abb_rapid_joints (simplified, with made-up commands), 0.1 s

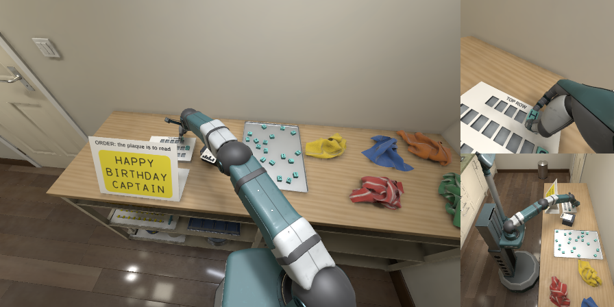R joints -38 72 40 34 45, 668 520 54, -18 40 -90, 98 5 -18, 10, tips 15 29 124, 15 63 125, 7 44 63. Torso joints 620. Base. Camera 17 182 747, 63 7 -77, 12 -99 0
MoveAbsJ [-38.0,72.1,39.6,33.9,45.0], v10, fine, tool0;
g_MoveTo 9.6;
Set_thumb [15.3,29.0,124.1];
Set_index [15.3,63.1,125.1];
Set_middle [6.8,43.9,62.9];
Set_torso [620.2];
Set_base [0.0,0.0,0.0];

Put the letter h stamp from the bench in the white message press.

MoveAbsJ [-38.0,70.3,45.9,26.3,46.1], v400, fine, tool0;
g_MoveTo 0.0;
Set_thumb [16.3,38.8,121.8];
Set_index [17.3,52.9,122.4];
Set_middle [6.7,44.0,62.8];
